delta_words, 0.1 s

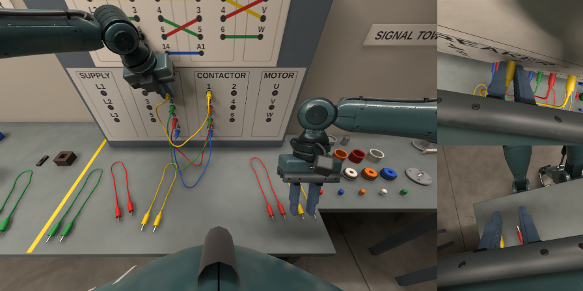R 185 373 185, 0 87 -50, -100 0 1, 26. L -150 249 479, 16 85 50, 98 -19 0, 13. Base. Head 0 44. Camera 493, 0 69 72, 100 0 0

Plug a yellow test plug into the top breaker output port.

L away 2 tipaway 0 close 12 B500500500
